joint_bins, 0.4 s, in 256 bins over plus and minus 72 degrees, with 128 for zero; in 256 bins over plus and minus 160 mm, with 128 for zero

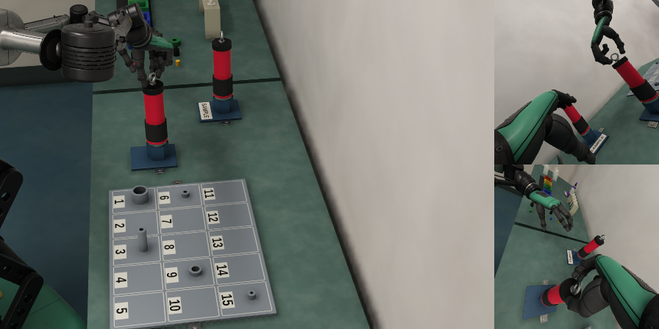R joints 104 72 -116 122 64 -45 37, 449 -214 227, -2 -1 -100, 91 41 -2, 37, tips 14 21 124, 24 73 126, 7 73 125, -10 40 66, -21 39 59. L joints 30 7 -16 63 95 -57 -86, 570 -14 156, 27 -66 -70, -26 65 -71, 96, tips 15 12 123, 21 -106 124, 4 -106 125, -12 -107 122, -28 -104 102. Torso joints 341. Base. Camera -525 -1660 1184, 54 61 -58, 75 -67 0

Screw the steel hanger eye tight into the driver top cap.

121 125 136 107 198 126 17 98 128 128 128 128 128 128 128 128 128 128 128 128 128 128 128 128 128 128 128 128 128 128 255 128 128 128 128 128 128 128 128 128 128 128 128 128 128 128 128 128 128 128
